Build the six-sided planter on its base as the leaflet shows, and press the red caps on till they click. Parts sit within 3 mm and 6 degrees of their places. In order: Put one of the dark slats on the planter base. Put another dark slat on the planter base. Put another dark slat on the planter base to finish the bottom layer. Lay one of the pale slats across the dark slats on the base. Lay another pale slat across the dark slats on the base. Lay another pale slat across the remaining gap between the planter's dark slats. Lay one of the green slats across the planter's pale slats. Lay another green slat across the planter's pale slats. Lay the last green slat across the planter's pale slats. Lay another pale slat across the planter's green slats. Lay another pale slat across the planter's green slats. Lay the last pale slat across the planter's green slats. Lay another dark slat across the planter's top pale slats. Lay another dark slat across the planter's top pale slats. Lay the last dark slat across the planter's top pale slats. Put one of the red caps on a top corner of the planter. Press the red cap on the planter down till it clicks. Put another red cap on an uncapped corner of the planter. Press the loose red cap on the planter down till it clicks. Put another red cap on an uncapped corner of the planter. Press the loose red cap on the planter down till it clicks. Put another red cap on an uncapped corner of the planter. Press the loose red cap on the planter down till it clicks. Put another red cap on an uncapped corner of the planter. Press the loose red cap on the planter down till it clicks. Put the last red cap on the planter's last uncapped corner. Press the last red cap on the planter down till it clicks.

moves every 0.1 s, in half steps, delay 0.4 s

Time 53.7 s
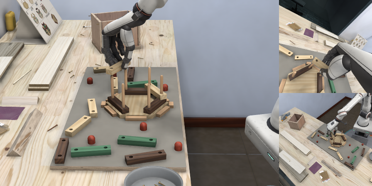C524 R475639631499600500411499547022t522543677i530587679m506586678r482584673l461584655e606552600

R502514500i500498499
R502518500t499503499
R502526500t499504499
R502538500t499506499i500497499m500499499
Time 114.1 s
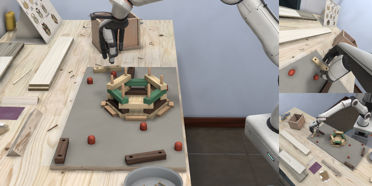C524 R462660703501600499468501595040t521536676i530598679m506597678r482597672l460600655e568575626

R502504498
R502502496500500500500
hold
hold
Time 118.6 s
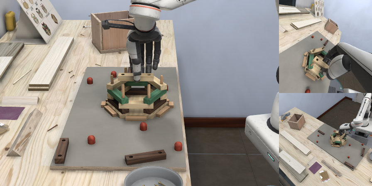C524 R491639602500600501496499600021t521547676i530590678m506588678r482586672l461587655e597555591

hold
hold
R500498500
hold
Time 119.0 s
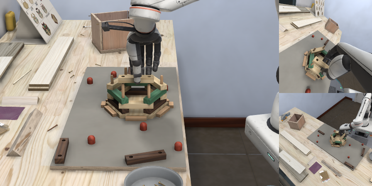C524 R491639602500600501496499600021t521546676i530590678m506588678r482586672l461587655e597555591

hold
hold
hold
hold
R502498502
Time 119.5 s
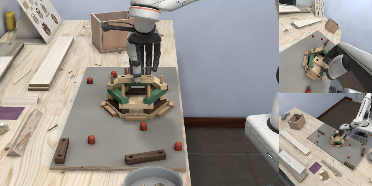C524 R491639603500600501496499600021t521546676i530590678m506588678r482586672l461587655e596555591

hold
R502500502
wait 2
R502500500500498502500
R502502500
R502506500500498502500
R502510500
R502512500
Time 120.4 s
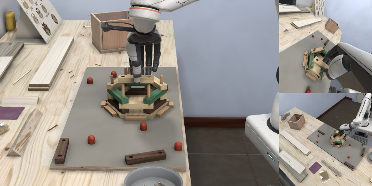C524 R491640603499600501496499600021t521546676i530590678m506588678r482586672l461587655e597555592

R500514500
R500520500
R502528500
R502536502
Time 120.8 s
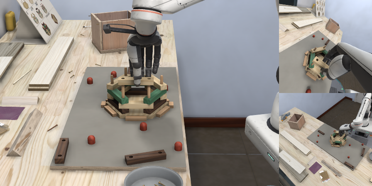C524 R491642602498600501495499600021t521546676i530590678m506588678r482586672l461587655e597555592

R502540502
R502532502
R502518500
R502508500
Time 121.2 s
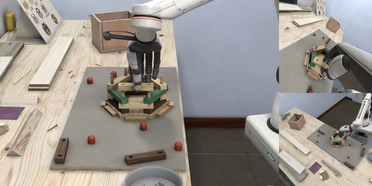C524 R491648602498600501495499600021t521546676i530590678m506588678r482586672l461587655e595555591

R502504502
R502502502
hold
hold
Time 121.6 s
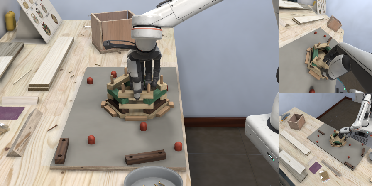C524 R491653602498600501495499600021t521546676i530589678m506588678r482586672l461587655e594556591

R502500500t499507498i500496499m500498499r500499500
Rt499500500i500499500m500499500r500499500
Rt500499500i500501500m500501500r500501500l500501500
R502498500t500499500i500502500m500502500r500502500l500502500
R502494500t500499500i500503500m500503500r500503500l500503500
R502488500t500498500i500503500m500503500r500503500l500504500
R502472502t500492500i500506500m500507500r500509500l500511500
R502456498i500504500r500509500l500511500
R503442486500498500500l500507500
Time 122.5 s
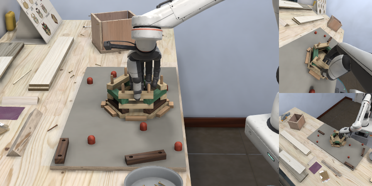C524 R491653602498600501495499600026t521544676i530593678m506591678r482588672l461590655e594556591

R504440470500496500500
R506462438500492500500
R508498412500490498500
R508518400500488498500
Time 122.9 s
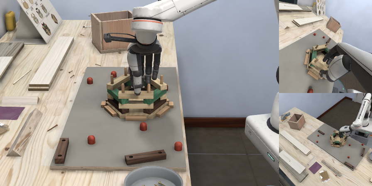C524 R491645601498600501494499600039t521537676i530597678m506597678r482597672l461601655e597555591

R510524400498488498500
R510528400498488500500
R510530400498488500500
R510532402498486500500
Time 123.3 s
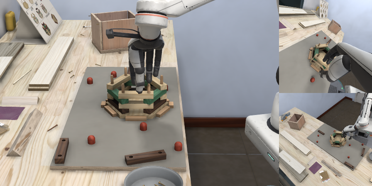C524 R493641584499600501487498599039t521536676i530597678m506597678r482598672l461601655e597555587

R510534404498486500500
R510538406498488500500
R510542408498490498500
R509542422496492500500
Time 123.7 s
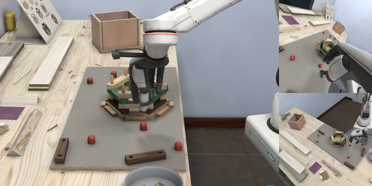C524 R495648562499600502478498597039t521536676i530597678m506597678r482598672l461601655e594557581

R508540436496492500500
R505536458
R502530476
R503522492
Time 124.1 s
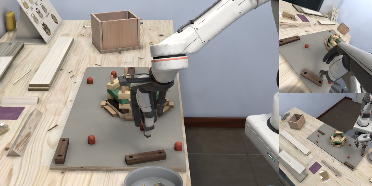C524 R497657542499600502470498595039t521536676i530597678m506597678r482598672l461601655e589561572

R502512500498498500500
R502506502
R502502502
hold
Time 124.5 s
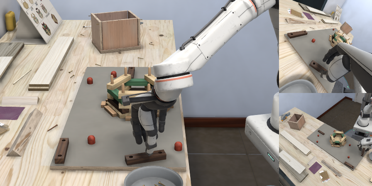C524 R497664535499600501468499595039t521536676i530597678m506597678r482598672l461601655e587564568

hold
hold
hold
R502516504t501502500i500498500m500497500r500498500l500497500
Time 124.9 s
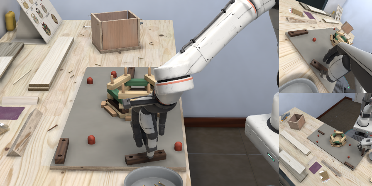C524 R497665535499600501468499595039t521536676i530597678m506597678r482598672l461601655e587564568

R504532504t501508500i500492500m500492500r500492500l500492500
R502530504t500501500i500499500m500501500r500495500l500495500
R502516502t500505499i500498499m500500499r500495500l500496500
R502506502t501511498i500495499m500497499r500496500l500496500
R502504502t502518496i500491498m500493499
Rt501515496
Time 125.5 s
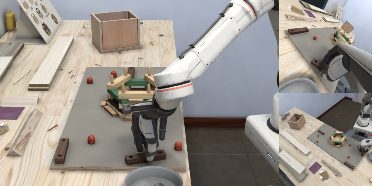C524 R497670535500600501468499595030t522541676i530592678m506592678r482592672l461594655e585564567

Ri500493498r500498499l500499500
Rt501512497m500497499
R502498504
R502482504i499492498l500499500
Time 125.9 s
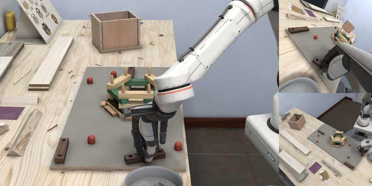C524 R497671535499600500467499595021t522547675i530590677m506590677r482589673l461591655e585565566

R503462510500498500500
R507448541500488500500
R511446575500478500500
R512446591498474502500
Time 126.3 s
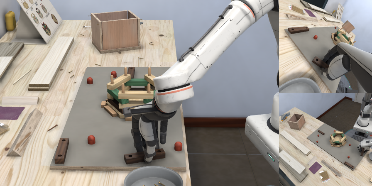C524 R497670535499600501468499595021t522547675i530590677m506589677r482588672l461590655e586564567

R514448595500472502500
R514452599502472500500
R514454599502472500500
R514454599502472500500
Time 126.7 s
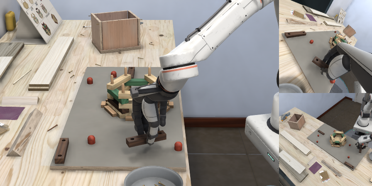C524 R499659549499600500454500589021t522547675i529590677m506589677r482588672l461589655e597556579

R514454601502470502500
R514456601502470502500
R516458601502472500500
R513460603502474500500
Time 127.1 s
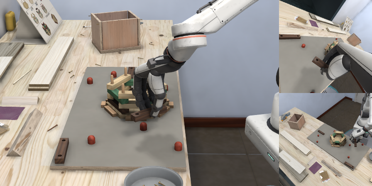C524 R502649570500600500435500576021t522547675i529590677m506589677r482588672l461589655e615551593

R514466599502476502500
R512472593502478502500
R511480581504482502500t500513496i500491498m500496499l500499500
R508496559504490502500
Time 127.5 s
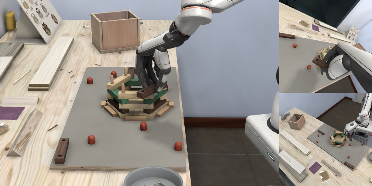C524 R504640593500600499420500560021t522547675i529590677m506589677r482588672l461589655e632552599

R506510536502494500500
R503514518
R500512506
R500508500
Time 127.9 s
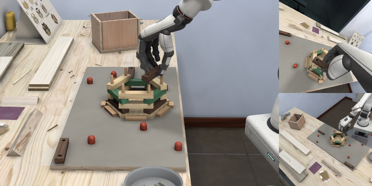C524 R507636610499600500412499547021t522547675i530590678m506589677r482588672l461588655e640553596

R500504500
R502502500
hold
R500500500
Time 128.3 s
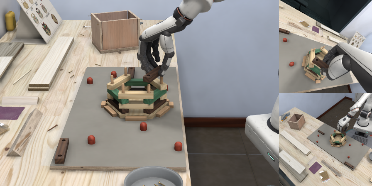C524 R507639613499600500411499546021t522547675i530590678m506589677r482588672l461588655e640553596

hold
hold
hold
R500502498500502502500
R502504496498504502500
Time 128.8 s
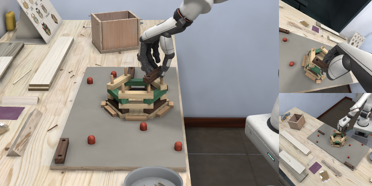C524 R507639613499600501411499546021t522547675i530590678m506589677r482588672l461588655e640553596

R502508496
R500510500
R500512500t499513497r501500500
R500516500
R500524500
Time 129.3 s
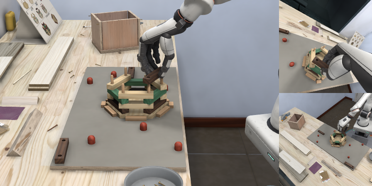C524 R507640612498600500412499548021t522547675i530590678m506589677r482588672l461588655e640553596

R500532502
R500526502
R500518500
R500510500
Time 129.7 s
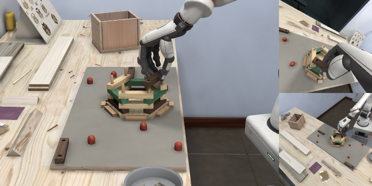C524 R507643612498600500412499548021t521547676i530590678m505589677r483588672l461588655e639552596

R500506502
hold
hold
Rt500507498i500496499m500498499
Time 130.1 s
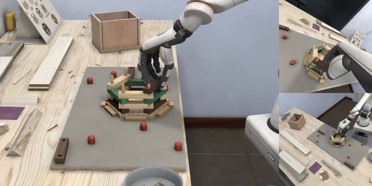C524 R507649612499600500412499548021t521547676i530589678m505589677r483588672l461588655e637552596

R500500500t501500500i500499500m500499500
Rt500499500i500501500m500501500r500501500l500501500
Rt500499500i500502500m500502500r500502500l500502500
R500496500t500498500i500502500m500503500r500503500l500503500
R500488500t500498500i500503500m500503500r500504500l500504500
R502472502t500492500i500506500m500506500r500507500l500510500
R500456506500498500500i500504500l500509500
R494444524500494500500
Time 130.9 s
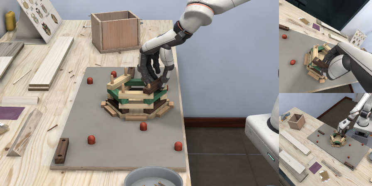C524 R507649612499600500412499548025t521544676i530591678m505590677r483590672l461590655e637552596

R487442545500490498500
R479462575500486498500
R474492593500482500500i500501500
R471512602500482500500
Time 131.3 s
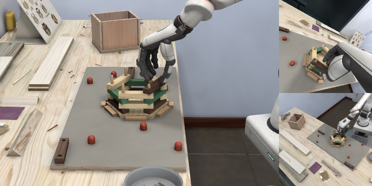C524 R507642613498600500412499547038t521537676i530596678m505597677r483597672l461600655e640553595

R471520602502482502500
R472528598502482502500
R473532601502482502500
R474534599502482502500
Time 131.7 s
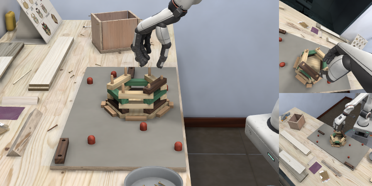C524 R502636630500600499407500536039t521536676i530597678m505597677r483597672l461600655e630551594

R474536597502482502500
R474540595502484502500
R474542595502484502500
R476544591502484500500
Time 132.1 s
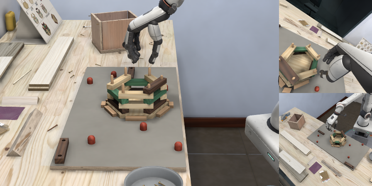C524 R495642651500600499402500521040t521536676i530597678m505597677r483597672l461600655e613551602

R476546591502484500500
R479544577502488502500
R484540563502492502500
R489534545502494502500
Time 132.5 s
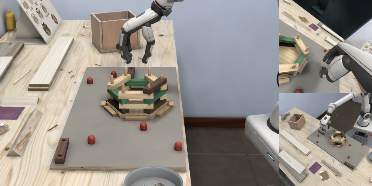C524 R489650672500600499400500507040t521536676i530597678m505597677r483597672l461600655e598556617

R492528528
R497518512
R500510502
R502506498
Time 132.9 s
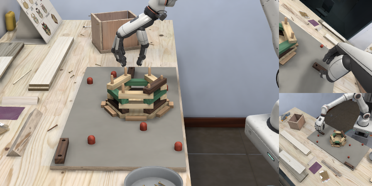C524 R484660689500600499400500498040t521536676i530597678m505597677r483597672l461600655e588564629

R502504496
hold
hold
hold
